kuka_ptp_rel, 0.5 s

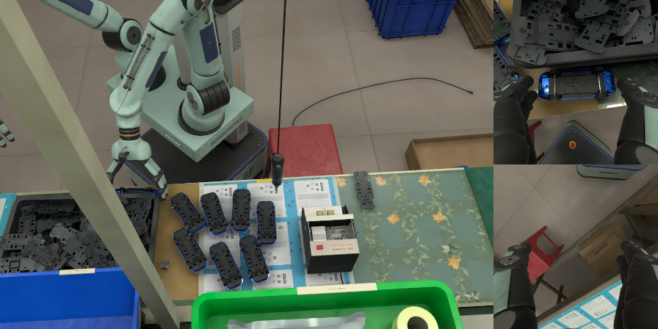R joints -9 28 0 81 -47 90 -101, 623 -225 87, 0 0 -100, 0 100 0, 152, tips 0 -92 177, 15 90 178, -15 90 178. L joints 77 -20 83 141 -64 34 172, 462 301 37, 44 37 -82, 64 -77 0, 150, tips 0 87 177, 15 -86 178, -15 -86 178. Torso joints 232. Camera 750 1076 1293, -39 -39 -83, -67 74 -3

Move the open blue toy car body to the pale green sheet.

R: PTP_REL {A1 -0.03, A2 -0.02, A3 0.00, A4 -0.02, A5 -0.02, A6 0.06, A7 -0.01}
L: PTP_REL {A1 2.92, A2 -1.63, A3 1.60, A4 0.14, A5 1.53, A6 -2.47, A7 -0.06}
L: GRIP(147.2)
L: SET_thumb({thumb_x 0.0, thumb_y -2.2, thumb_z -0.1})
L: SET_index({index_x 0.0, index_y 3.1, index_z 0.1})
L: SET_middle({middle_x 0.0, middle_y 3.0, middle_z 0.1})
